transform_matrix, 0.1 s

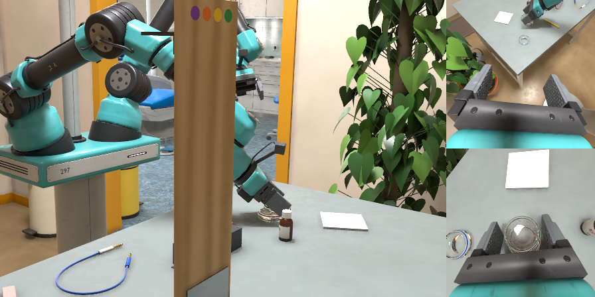R 806 -34 42, 56 50 -66, 67 -74 0, 71. L 482 277 241, 65 -54 -54, -71 -68 -18, 94. Camera 1383 -1017 420, -59 78 -22, 79 61 2
right matrix: 0.485 0.671 0.561 0.806 0.442 -0.742 0.505 -0.034 0.755 0.003 -0.656 0.042; gripper: 0.071
left matrix: 0.264 -0.713 0.650 0.482 -0.503 -0.677 -0.538 0.277 0.823 -0.185 -0.537 0.241; gripper: 0.094

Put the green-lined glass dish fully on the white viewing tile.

right gripper: 0.066
